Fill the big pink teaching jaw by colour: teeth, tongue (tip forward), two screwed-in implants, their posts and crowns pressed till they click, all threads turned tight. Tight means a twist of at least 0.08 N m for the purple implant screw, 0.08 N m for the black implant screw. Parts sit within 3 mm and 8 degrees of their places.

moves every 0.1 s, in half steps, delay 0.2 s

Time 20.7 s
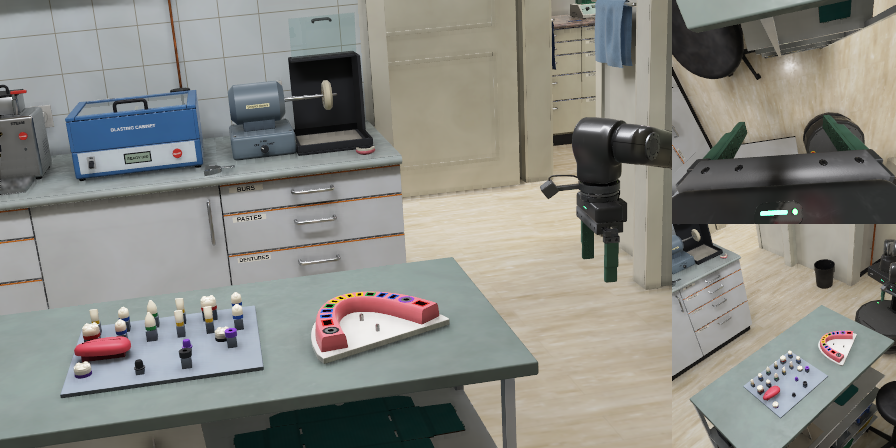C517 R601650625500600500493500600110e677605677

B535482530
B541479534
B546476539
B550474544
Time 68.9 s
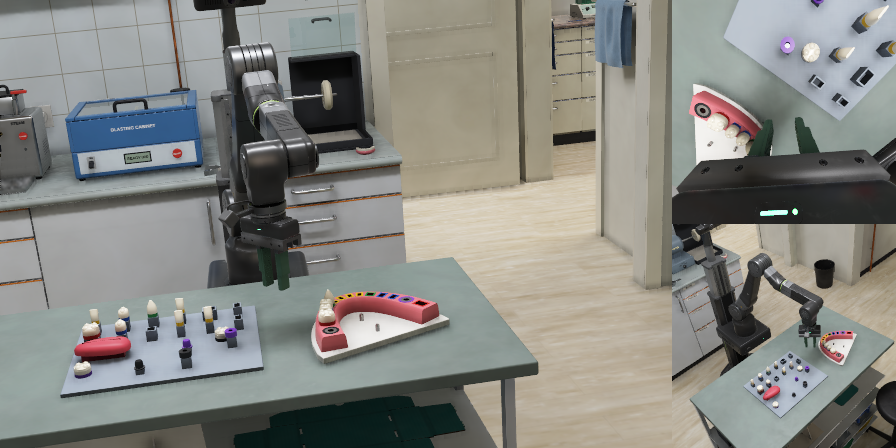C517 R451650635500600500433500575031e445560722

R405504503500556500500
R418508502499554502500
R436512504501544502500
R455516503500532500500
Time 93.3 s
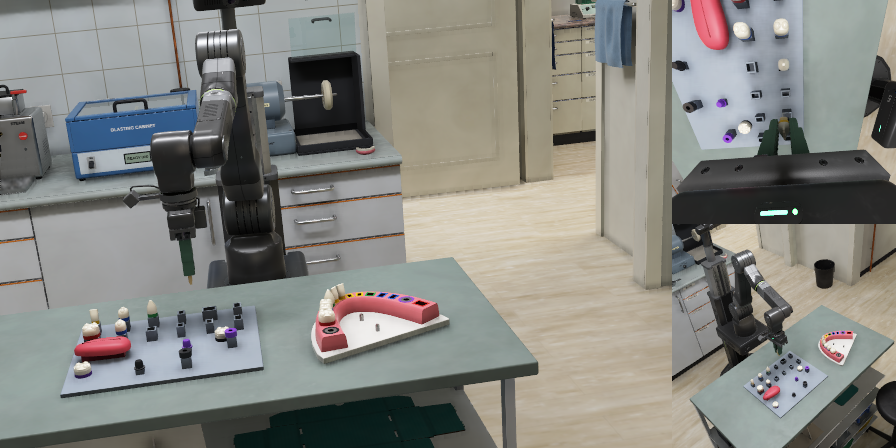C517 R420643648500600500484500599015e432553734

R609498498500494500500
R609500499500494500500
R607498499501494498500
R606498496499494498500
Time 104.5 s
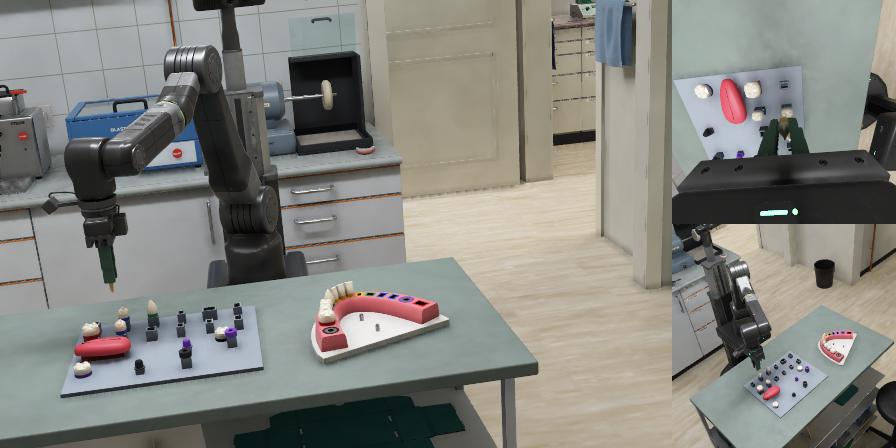C517 R384642644500600500489500599015e419558726

R610498504500504500500
R609498506
R607498505501504498500
R605498505
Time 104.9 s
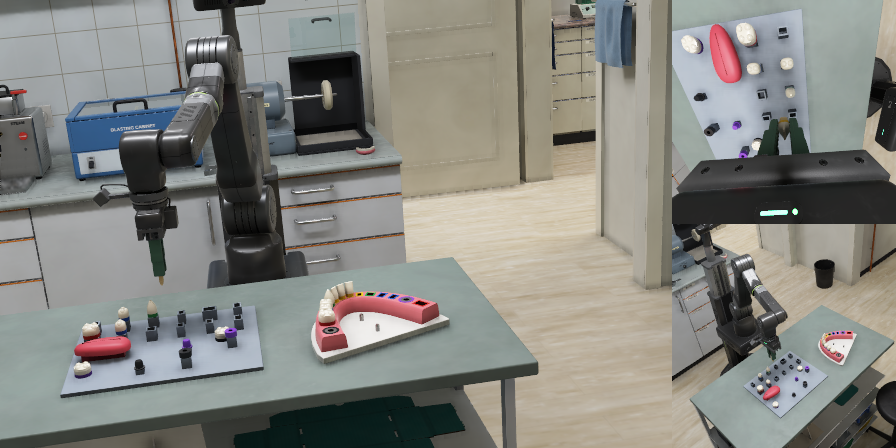C517 R408642644499600500491500600015e428555730

R606500503500504500500
R608498503
R607498505498504499500
R607498505499504498500
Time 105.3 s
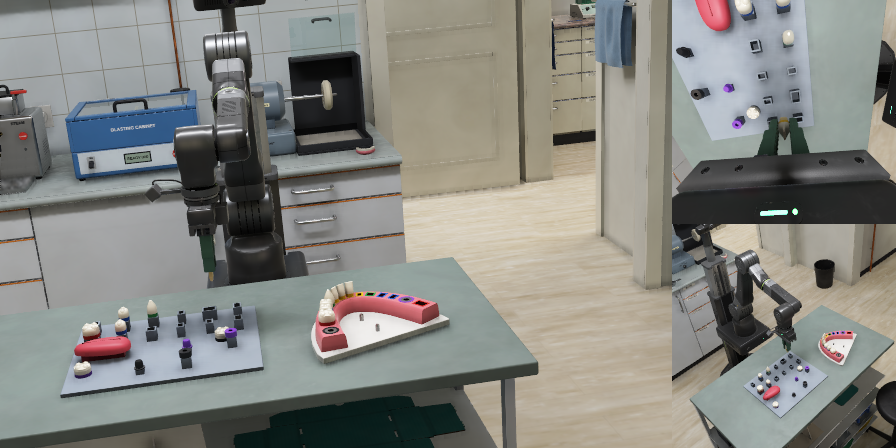C517 R432642644499600500494500600015e437554732

R607498505501504498500
R605500505
R605498505500504500500
R605498505
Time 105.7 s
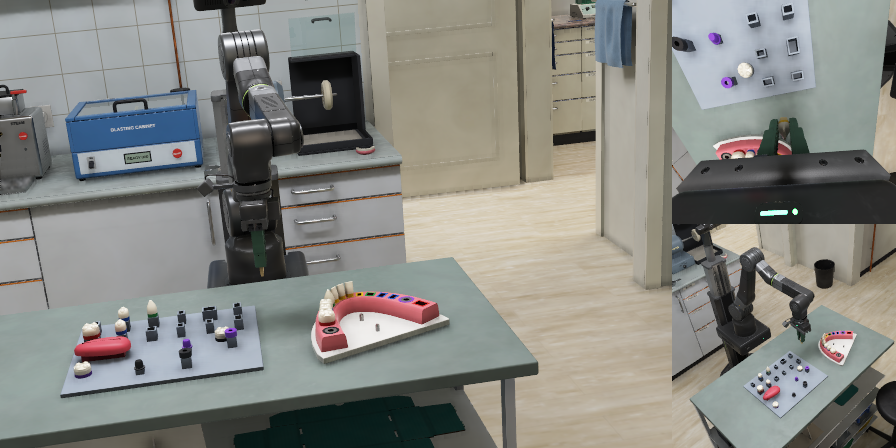C517 R456642645499600500497500600015e445555732

R606498503499504498500
R605500505
R597502504501504498500
R584504505
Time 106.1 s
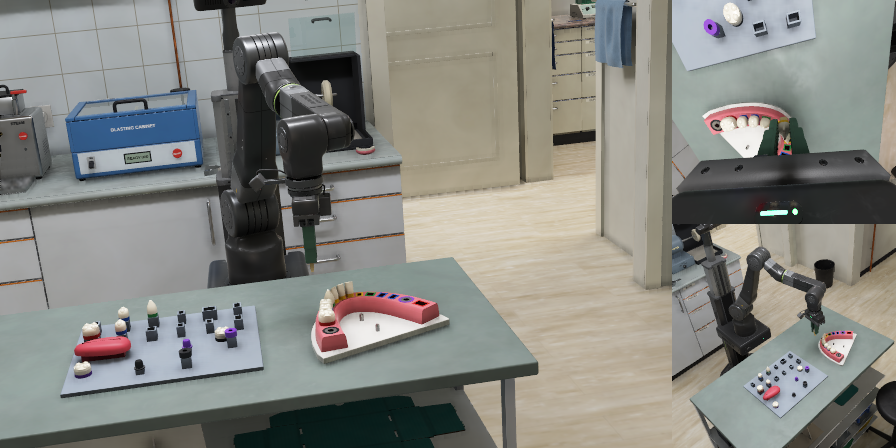C517 R479642646500600500500500600015e454557731

R564514503500502500500
R537526503
R516538501
R504542501
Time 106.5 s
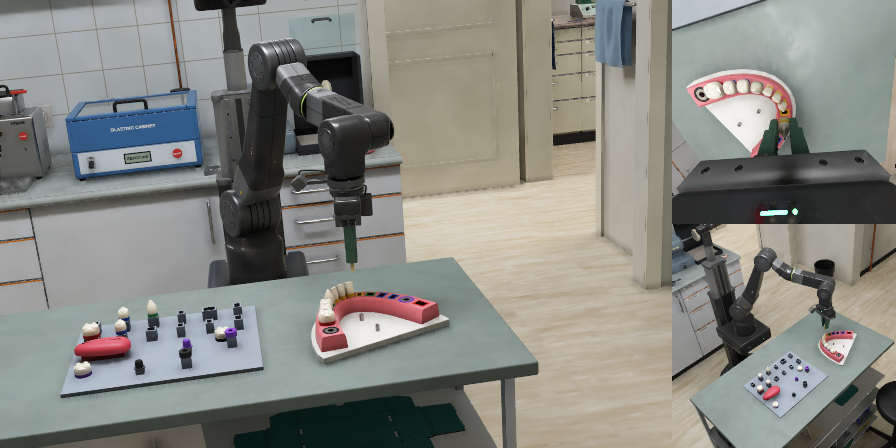C517 R494646646499600500502500600015e461561728

R499538504
R497526503
R498512501
R498504501
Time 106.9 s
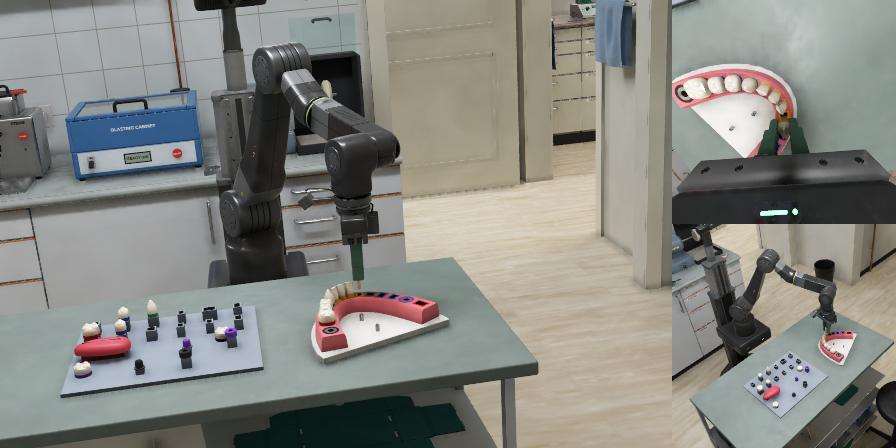C517 R495654646499600500502500600015e462562726

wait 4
R498498501
R495498503
hold
hold
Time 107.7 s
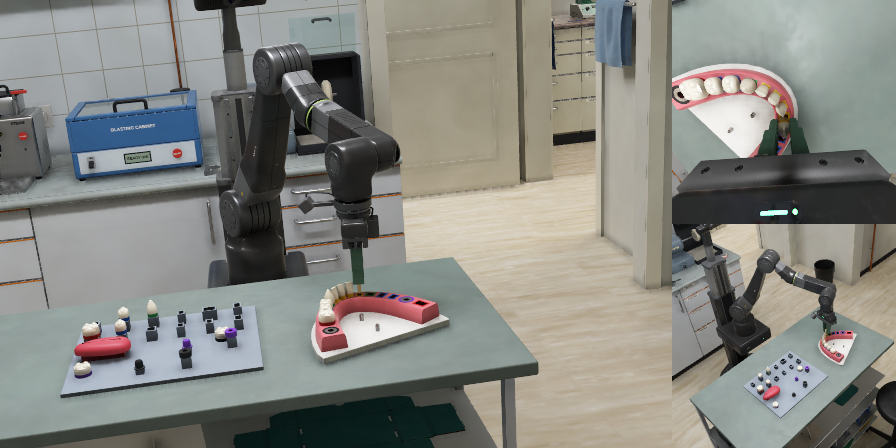C517 R495655646499600500502500600015e462562726

hold
R498500501
R498502501
R500504500
R500506500
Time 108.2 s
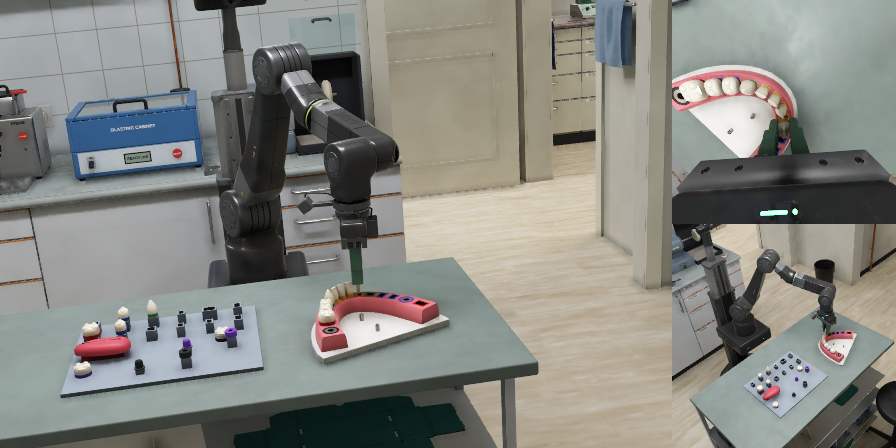C517 R494655646499600500502500600015e462562726

R499508502
R497508503
R498508501
R498510501
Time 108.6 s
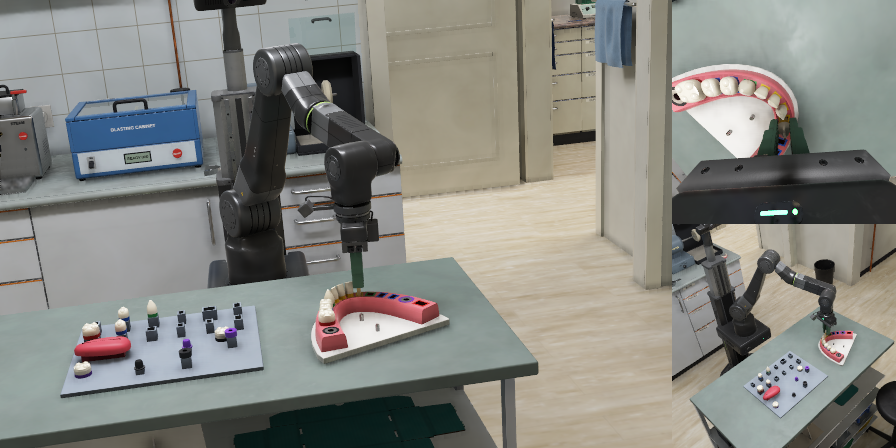C517 R494657646499600500502500600015e463563725

R498510501
R498510501
R498510501
R498510501
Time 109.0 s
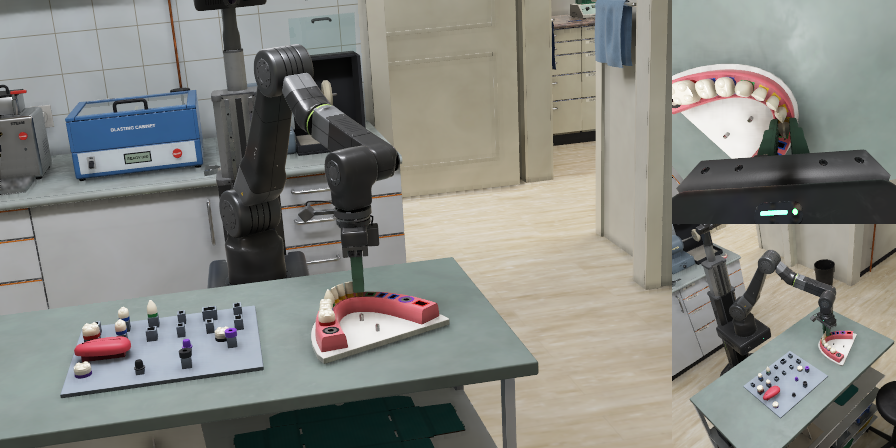C517 R494659646500600501502500600015e463563725

R498506501
R498502501
R498500501498500499510
hold
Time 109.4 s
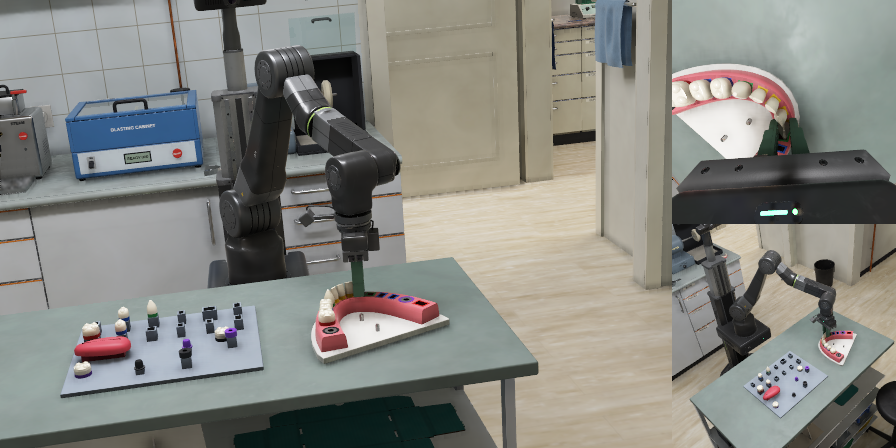C517 R494661646500600500502500600015e464564724

R498498501500500500500
hold
hold
hold
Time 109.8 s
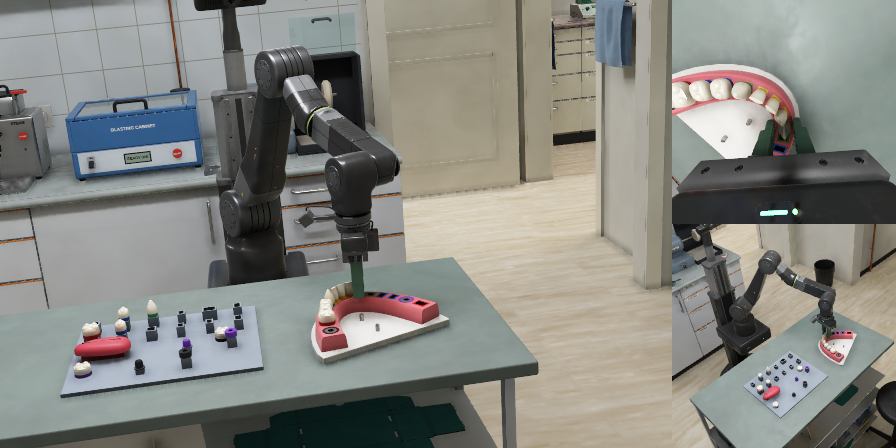C517 R494661646500600500502500600025e463564724

R499482502
R499466502
R498454501
R491452502500500500510
R470464501500498500500
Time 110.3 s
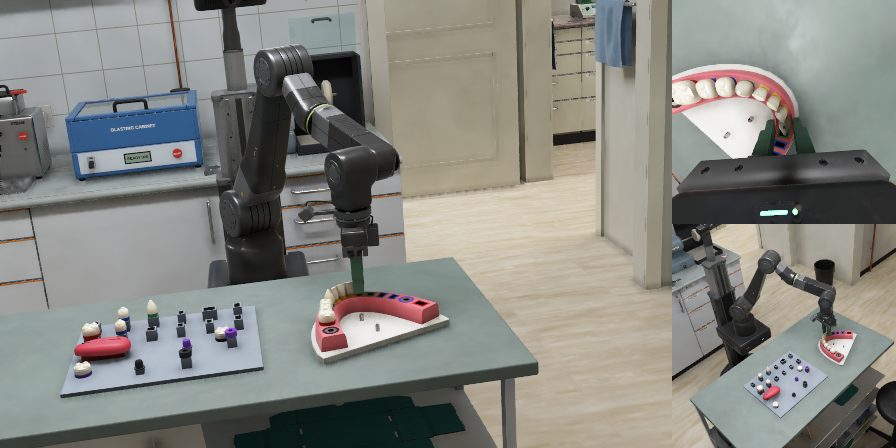C517 R494656646500600500502500600025e462562726

R445482502
R420494503500498500500
R405496503500496500500
R397496502500494500500
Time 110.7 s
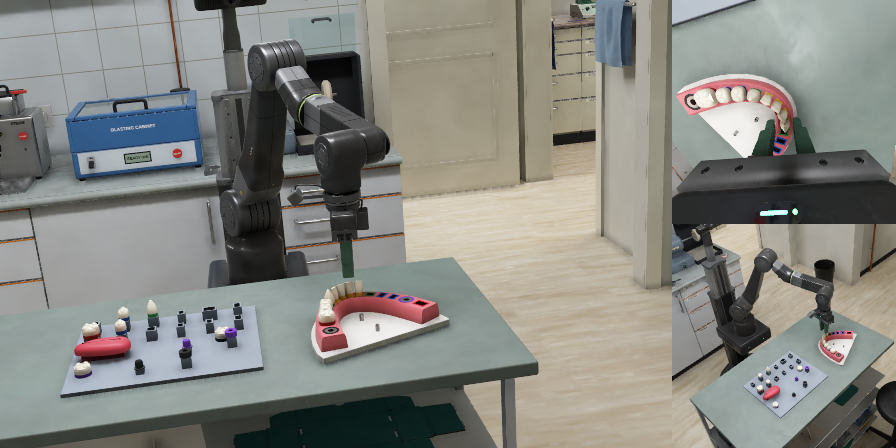C517 R486650646500600500501500600035e457559729

R395498502
R394500504500496500500
R396498504500496500500
R397498502499496502500
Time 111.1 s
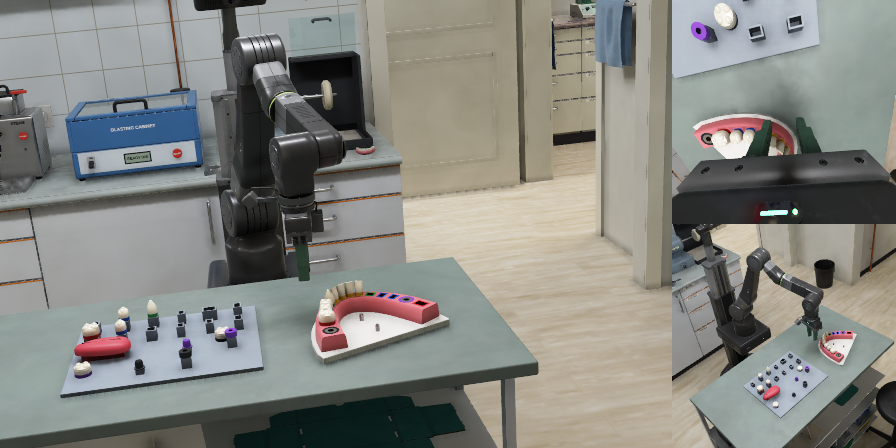C517 R464650646500600500497500600035e447556731

R397498502499496502500
R397498502500494500500
R396498504
R396500504499496502500
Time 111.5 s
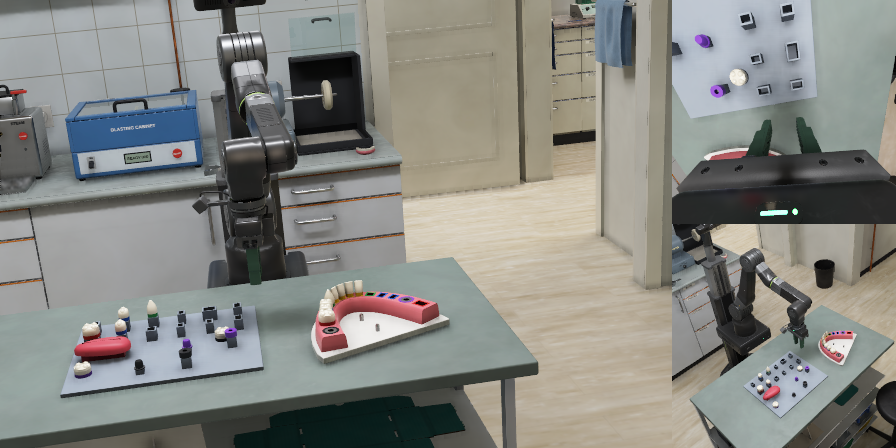C517 R441650646500600500494500600035e439554731

R397500502499496502500
R397498502499496502500
R399500503500496500500
R409504504500496500500
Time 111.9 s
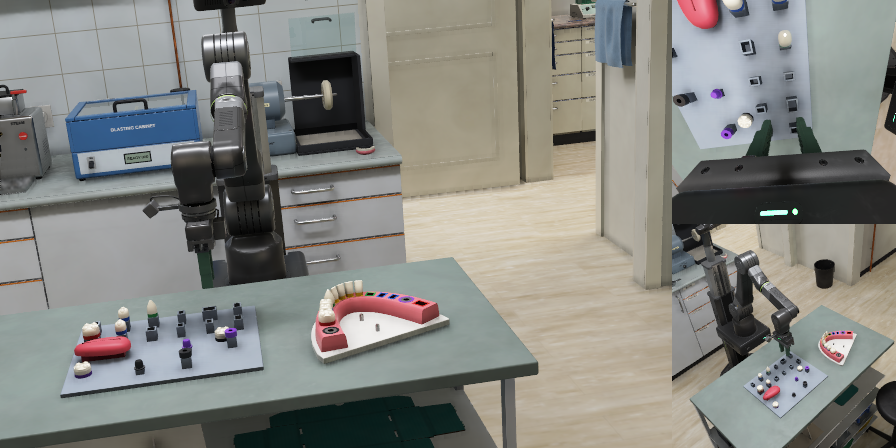C517 R418650647500600500491500600035e431555730

R424508504499496502500
R443510504499496502500
R460514502
R477516501
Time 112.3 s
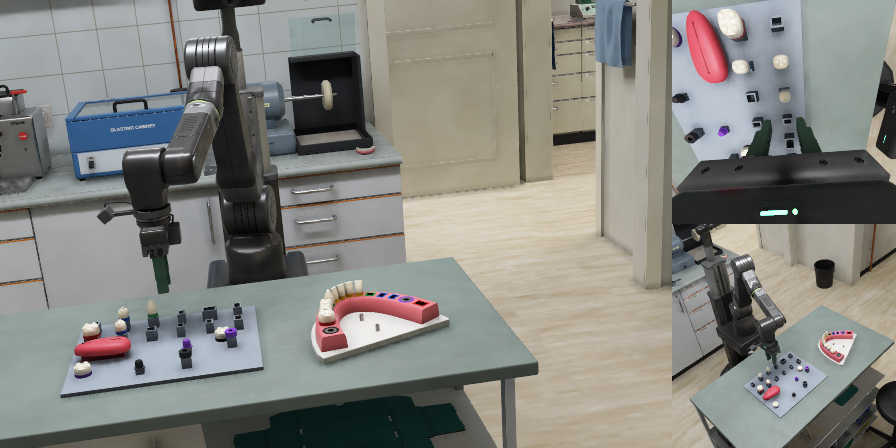C517 R399651647500600500487500599035e424556728

R489514501
hold
R501500502
hold
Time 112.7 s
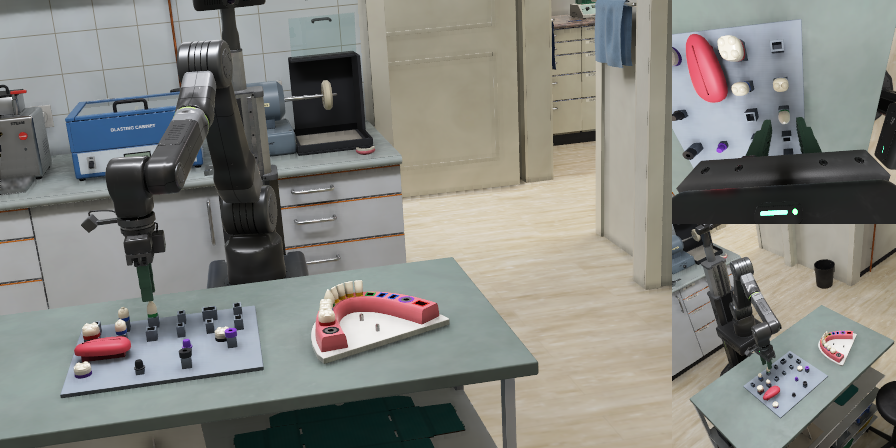C517 R394655647500600500487500599035e423557726

R501500502500498500500
hold
hold
hold
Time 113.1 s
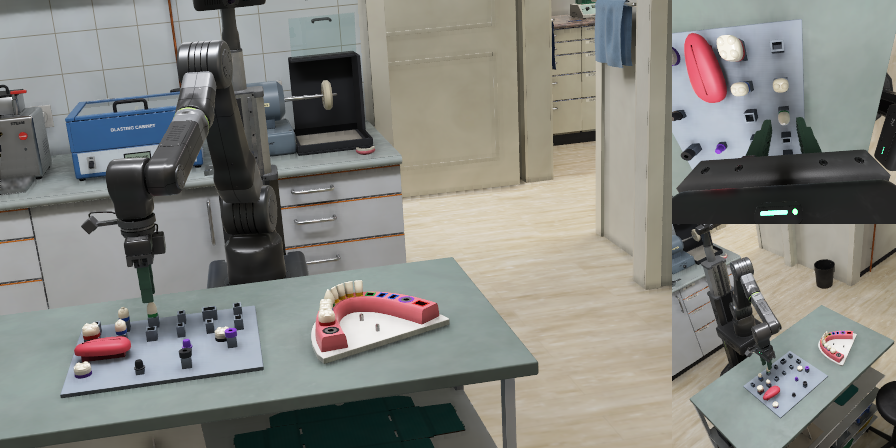C517 R394655647500600500486500599035e423557726

hold
hold
R504498501
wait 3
R501510504
R501522504
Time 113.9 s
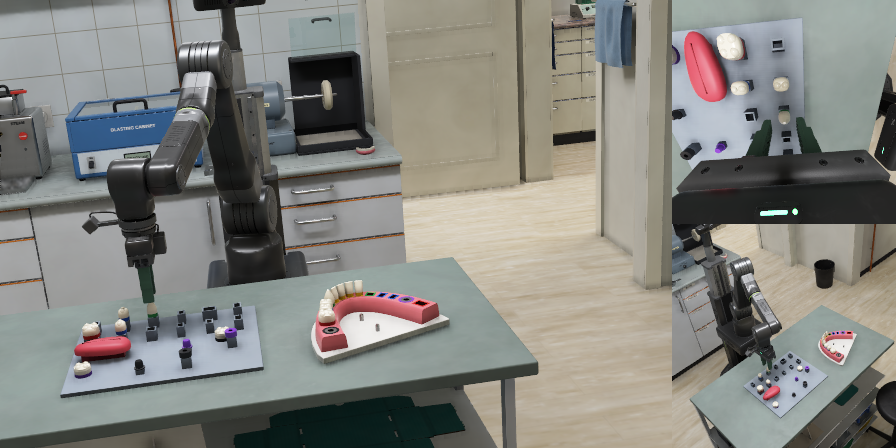C517 R395655647500600500486500599035e423557726

R501532502
R501534502
R501526502
R501514502
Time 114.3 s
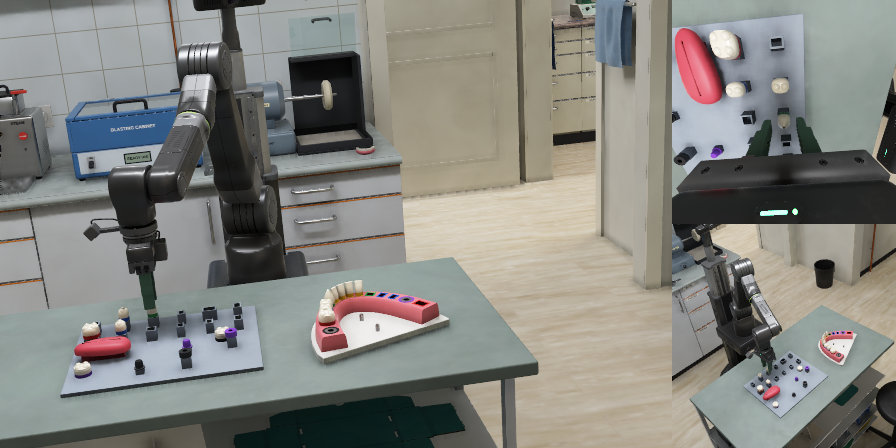C517 R395661647500600500486500599035e422558723

R501506502
hold
hold
R499500502500500500465
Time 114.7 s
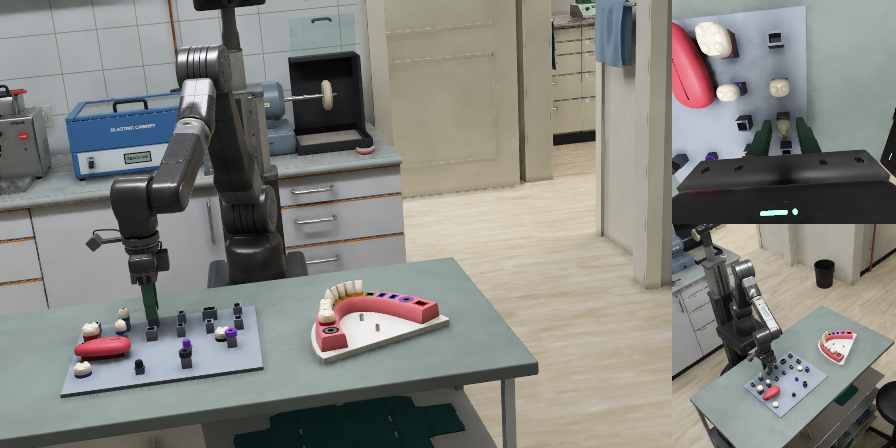C517 R395664647500600500486500599035e422559722

hold
hold
hold
hold
hold
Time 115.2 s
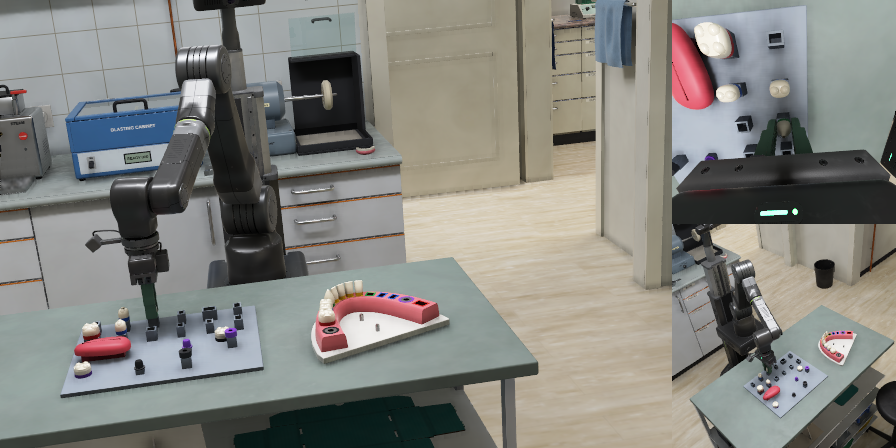C517 R395664647500600500486500599018e422559722

R501488502
R501472502
R504452501
R506430500500502500500
R525424501500504500500
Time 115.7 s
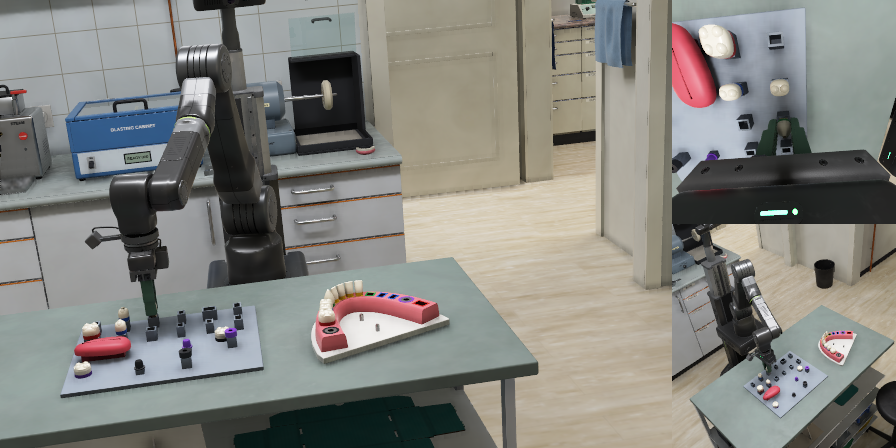C517 R395660647500600500486500599018e423558725

R556436500500508500500
R584456500500510500500
R601476499500510500500
R608490501500512500500
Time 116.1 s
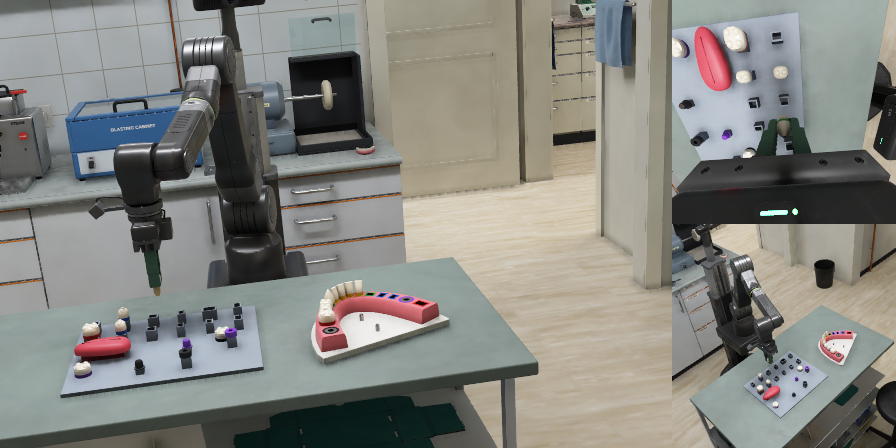C517 R403646647500600500490500600018e428554731

R611496500500512500500
R608498501498512499500
R608500501499512498500
R608500501501512498500
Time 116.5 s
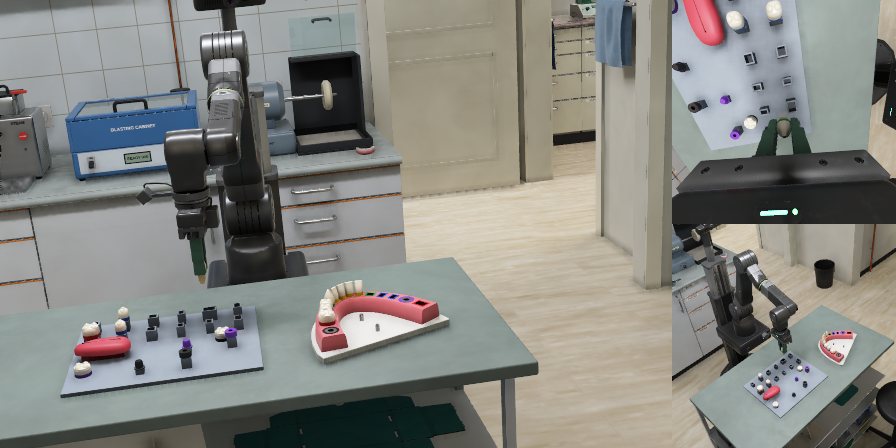C517 R427644646499600500499500600018e436553733

R609500499500512500500
R609498499500510500500
R607498499501510498500
R607500499499512498500
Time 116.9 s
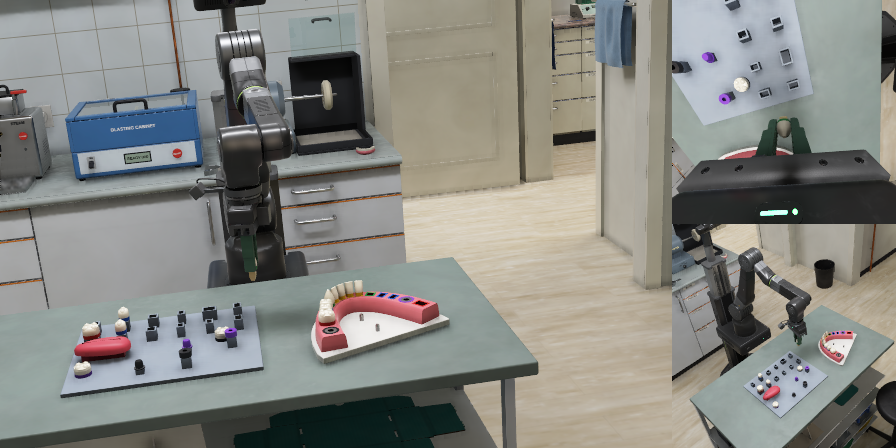C517 R451644646499600500508500600018e444554733

R606498501498512499500
R606498501500512500500
R606498501501512498500
R598498500501512498500
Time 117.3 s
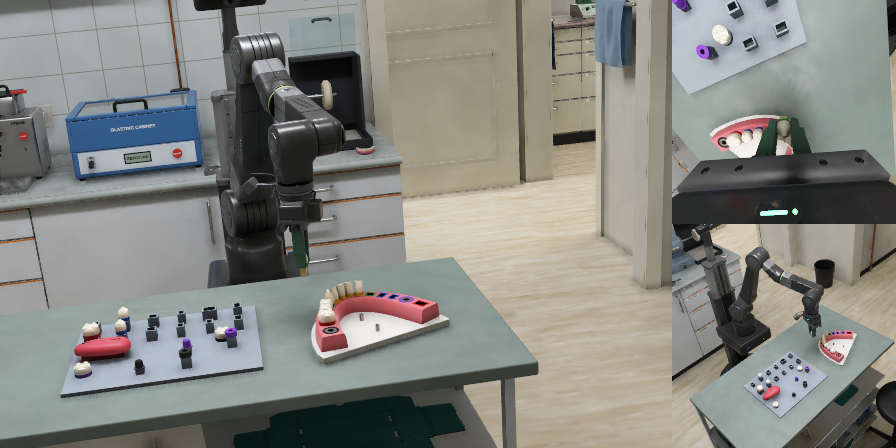C517 R475644646499600500517500599018e454557730

R585498501500510500500
R565506501498508499500
R539518501499506498500
R518530501
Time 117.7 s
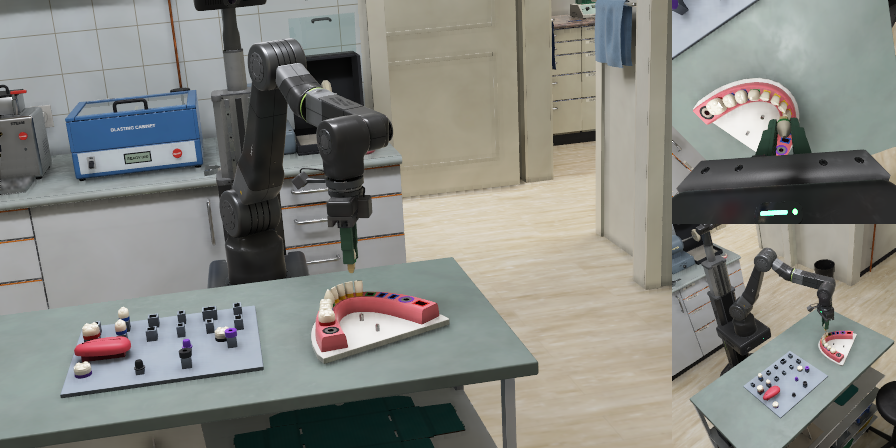C517 R496644645499600500525500597018e463561728

R504538501
R498538501500500500500
R498528501
R498514501
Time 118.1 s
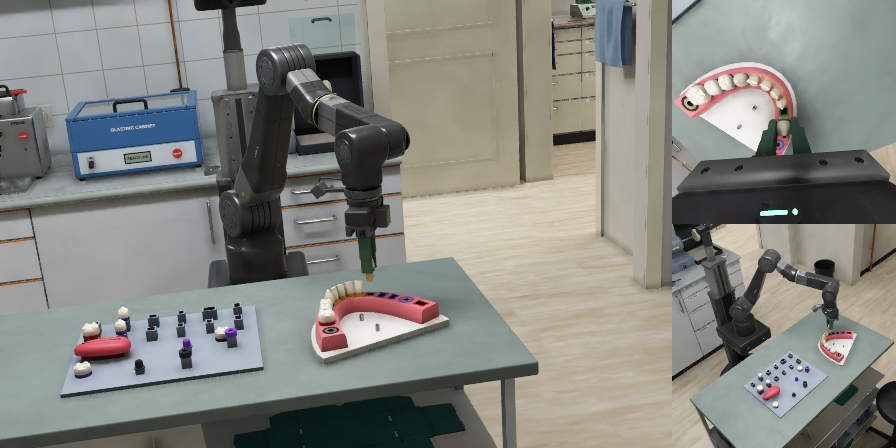C517 R500651645500600500527500596018e465563725

hold
hold
R498498501
hold
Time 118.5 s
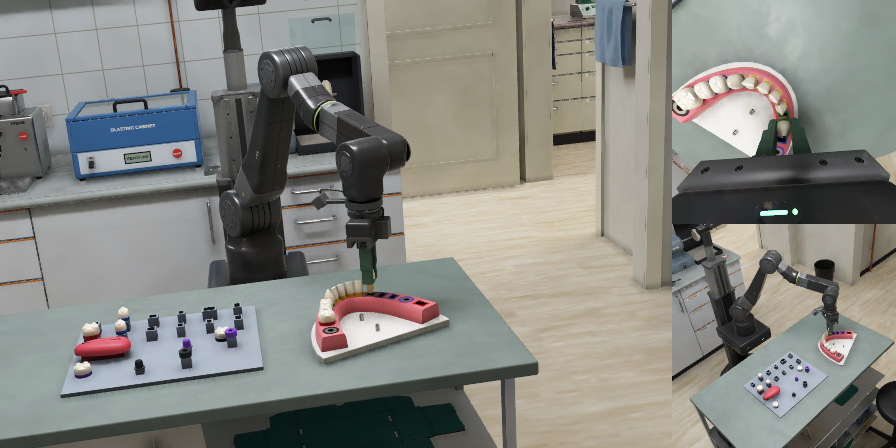C517 R500655645500600500527500596018e465564725

hold
hold
R496498501
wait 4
R499502504
R499504504
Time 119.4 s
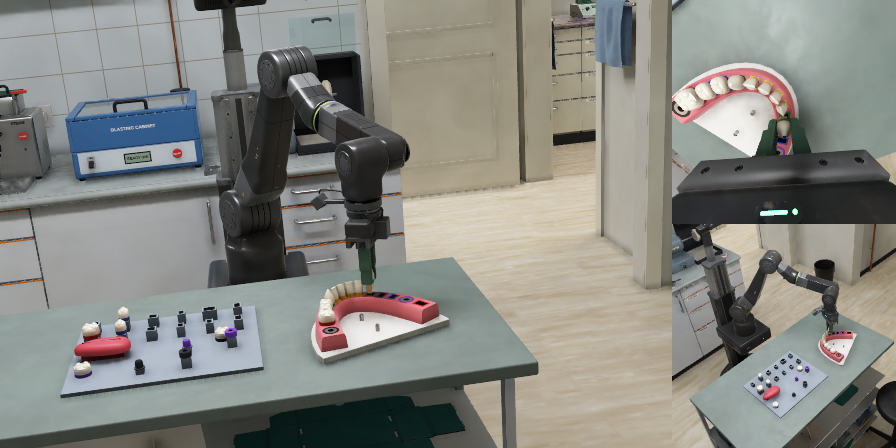C517 R499655645500600500527500596018e465564725

R497506503
R498508501
R498510501
R498510501
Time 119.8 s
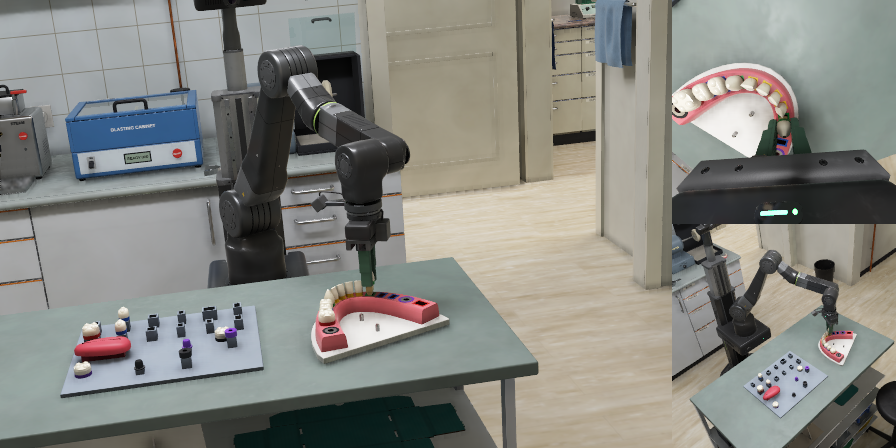C517 R499656645500600500527500596018e465564725

R498508501
R498508501
R498510501
R498510501
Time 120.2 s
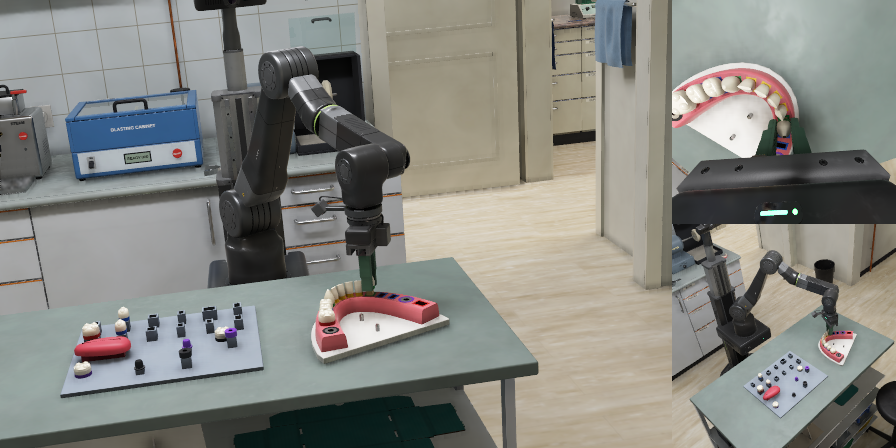C517 R499658645500600500527500596018e466565724

R498510501
R498506501
R498502501
R498500501500500500510
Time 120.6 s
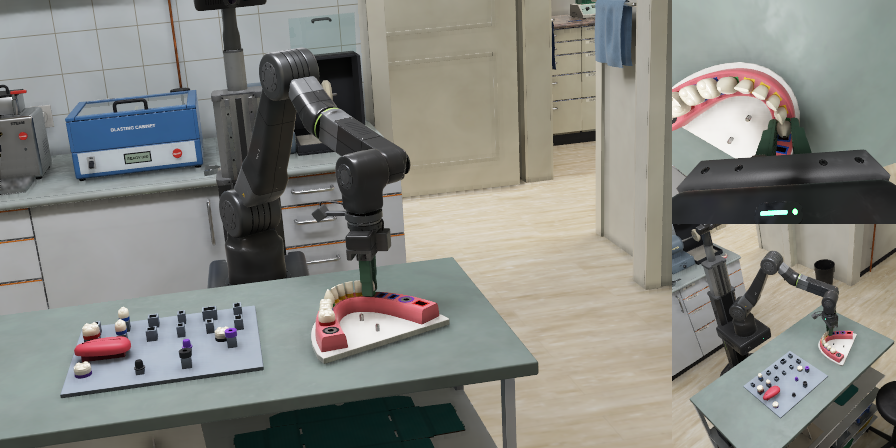C517 R499661645500600500527500596018e466565723

hold
hold
hold
hold
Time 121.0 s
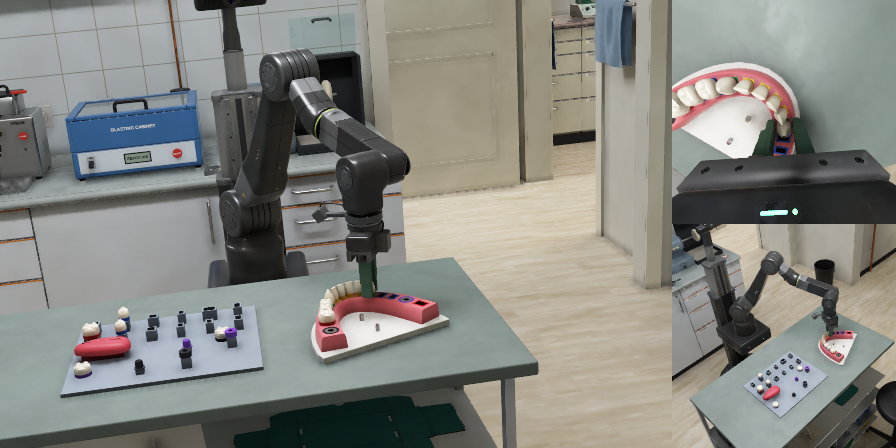C517 R499661645500600500527500596028e466565723

hold
R499480502
R499464502
R496452501
R489452501500498500511
R465466498500496500500
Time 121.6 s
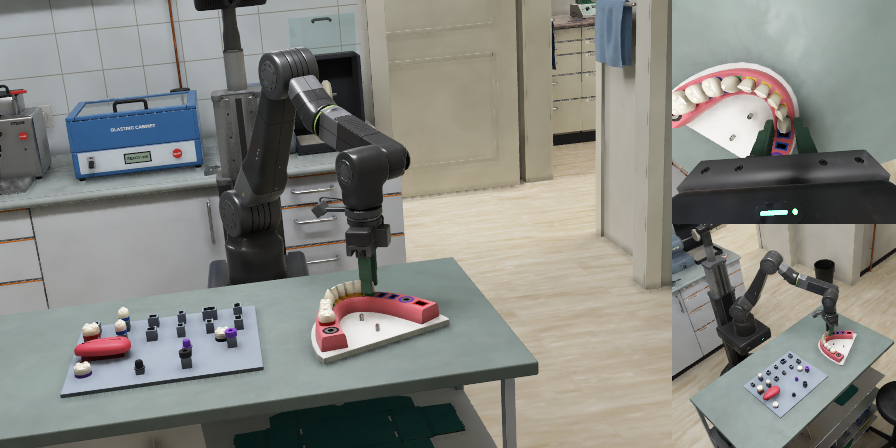C517 R499656645500600500527500596028e465564725

R439482494500494500500
R415492491500492500500
R399496488500490500500
R393498487500490500500
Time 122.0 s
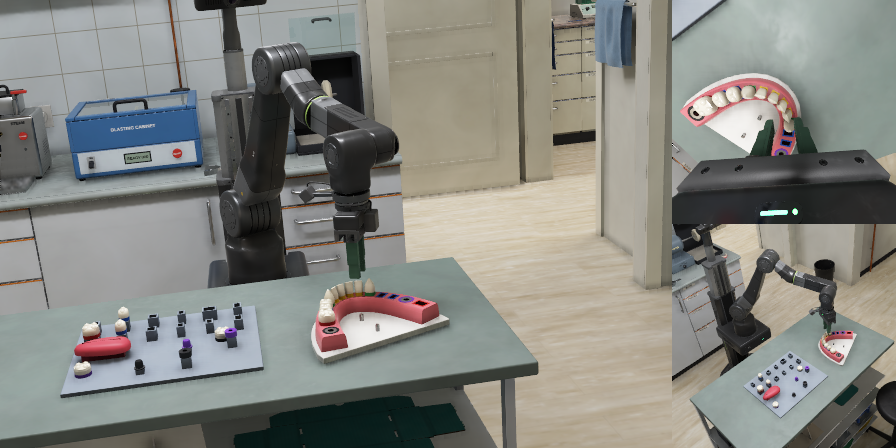C517 R490650644500600500524500597034e459561726

R393498487500490500500
R393498489500490500500
R393500489499490502500
R393498489499490502500
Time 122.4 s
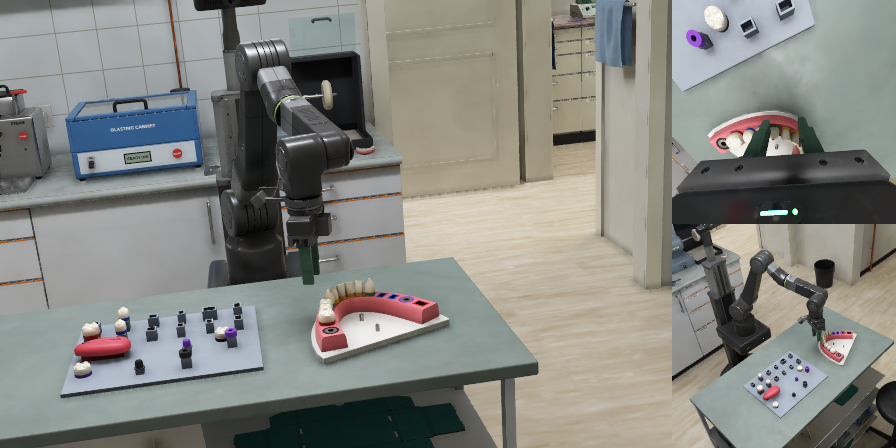C517 R467650641500600500516500599039e449559726

R393498489500490500500
R393498489500490500500
R393498487499490502500
R395498487499490502500
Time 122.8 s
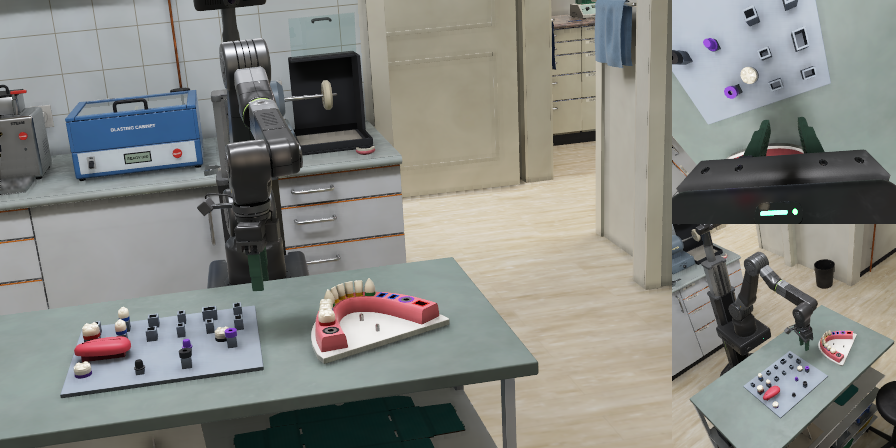C517 R443650638500600500508500600039e440558724

R395500489500490500500
R393500489500488500500
R393500487499488502500
R395498487499490502500
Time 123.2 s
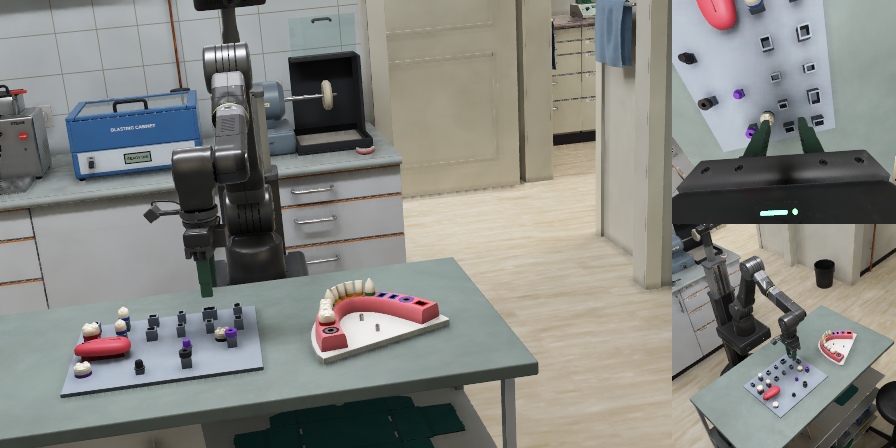C517 R420650635500600500500500600039e431560720

R397500488500490500500
R405504490500490500500
R417506492498490501500
R437510494498492501500
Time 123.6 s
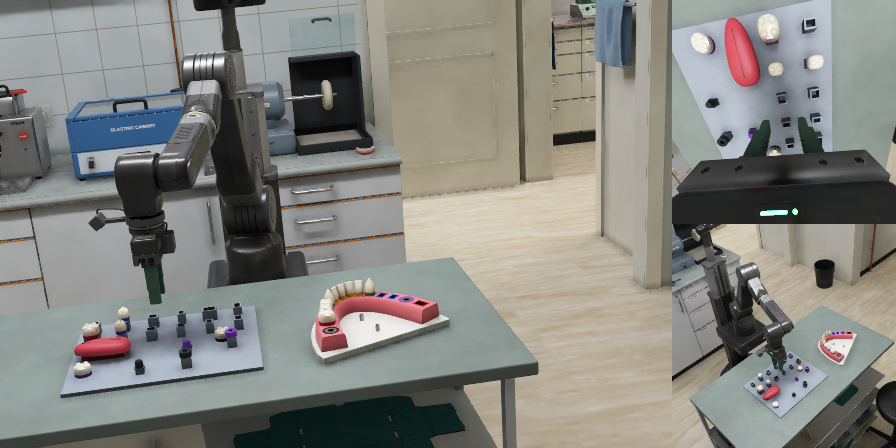C517 R396650632500600500492500600039e422564715

R457516496500494500500
R476516497
R489514501
hold
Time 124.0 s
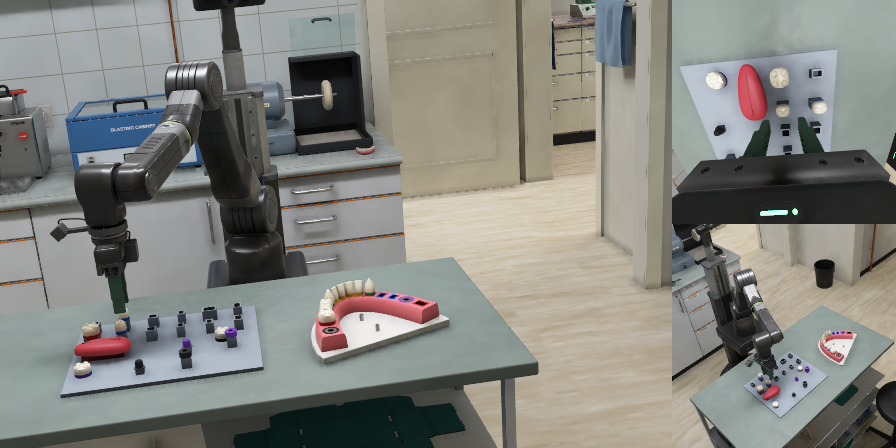C517 R384653630501600500486500599039e417567711

R501502502
hold
hold
hold
hold
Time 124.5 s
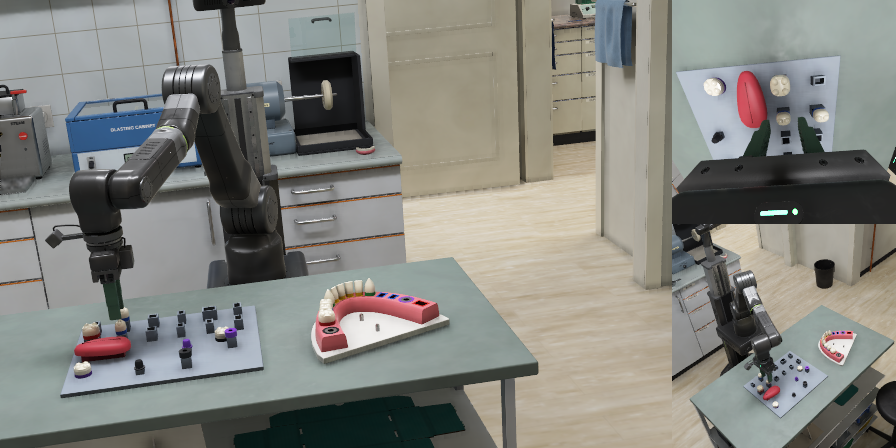C517 R383655630500600500486500599039e417567711

hold
R506498502
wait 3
R501508502
R501522502
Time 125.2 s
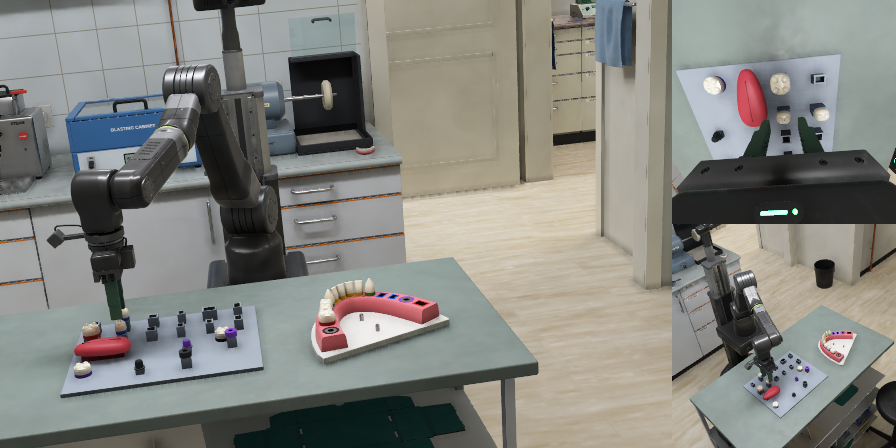C517 R383655630500600500486500599039e417567711

R501532502
R502534501
R501526502
R499516502
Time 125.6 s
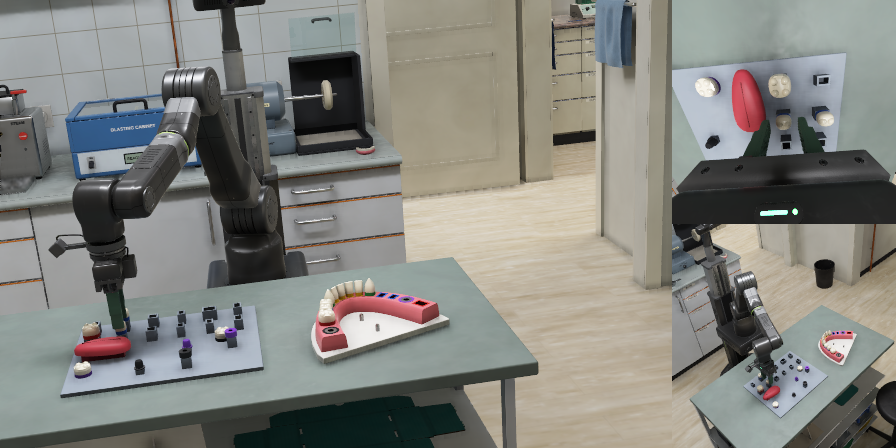C517 R383662630500600500486500599039e417569709

R499506502
hold
R501498502499500502461
hold
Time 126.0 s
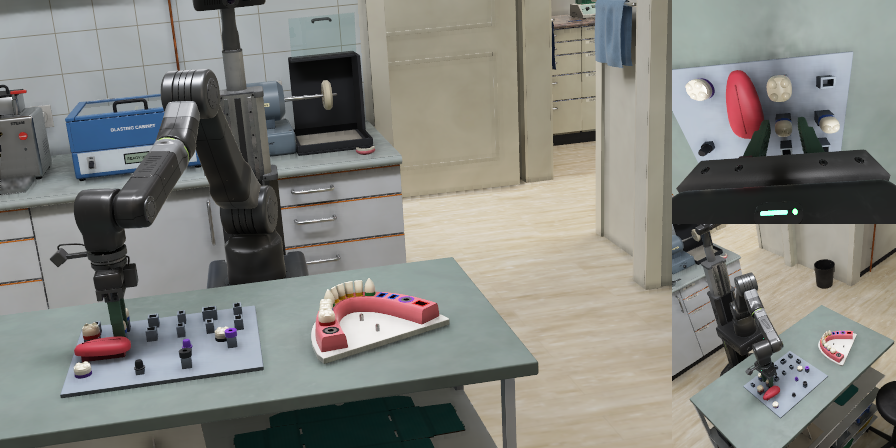C517 R383664630500600500486500599039e416569709

R502498501500500500500
hold
R501498502
hold
